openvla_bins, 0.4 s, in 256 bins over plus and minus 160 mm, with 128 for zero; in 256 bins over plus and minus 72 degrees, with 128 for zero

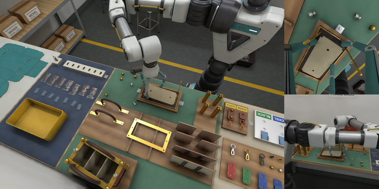R 46 -31 842, 5 52 85, 30 -82 49, 87, tips 0 -54 199, 33 20 199, -48 30 200. Base. Camera 740, -4 -52 -86

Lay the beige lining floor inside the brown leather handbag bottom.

128 129 130 132 124 129 105 128 128 128 128 128 128 128 128 128 128 128 128
